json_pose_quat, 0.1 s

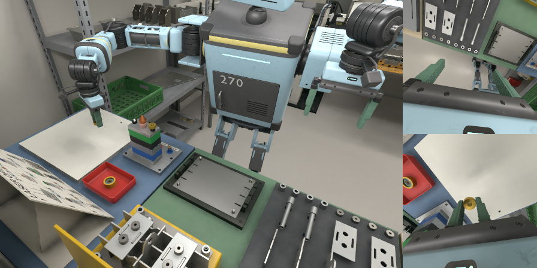R 426 -473 115, 1 -1 -100, -40 -92 0, 27. L 371 290 342, 0 0 -100, 0 -100 0, 110. Base. Camera 950 191 648, -73 -31 -61, -42 91 3
{"right": {"position": [0.426, -0.473, 0.115], "rotation": [0.002, 0.979, -0.202, 0.004], "gripper": 0.027}, "left": {"position": [0.371, 0.290, 0.342], "rotation": [0.001, 1.000, 0.000, 0.001], "gripper": 0.110}, "base": [0.000, 0.000, 0.000]}

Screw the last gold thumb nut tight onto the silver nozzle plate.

{"right": {"position": [0.420, -0.430, 0.147], "rotation": [-0.001, 0.998, -0.070, 0.000], "gripper": 0.025}}
